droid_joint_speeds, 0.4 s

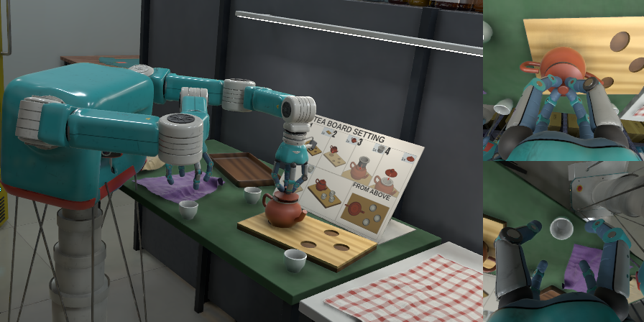R joints 93 21 -68 111 -88 94 159, 307 23 111, 0 0 -100, -64 77 0, 85, tips 0 -50 123, 49 0 123, 0 49 123, -49 0 123. L joints 94 21 -67 54 -92 96 67, 570 58 118, -2 0 -100, 96 28 -2, 12, tips 0 12 123, 12 0 123, 0 -14 123, -13 0 123. Torso joints 344. Base. Camera 730 -1357 628, -19 93 -30, 97 23 9

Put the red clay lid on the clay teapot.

[0.00, 0.00, 0.00, 0.00, 0.00, 0.00, 0.00, 0.32, 0.000, 0.000, 0.000, 0.000, 0.000, 0.000, 0.000, 0.000, 0.000, 0.000, 0.000, 0.000, -0.02, -0.01, -0.01, 0.00, -0.01, -0.02, 0.00, 1.00, 0.000, 0.000, 0.000, 0.000, 0.000, 0.000, 0.000, 0.000, 0.000, 0.000, 0.000, 0.000, 0.000, 0.000, 0.000, 0.000]
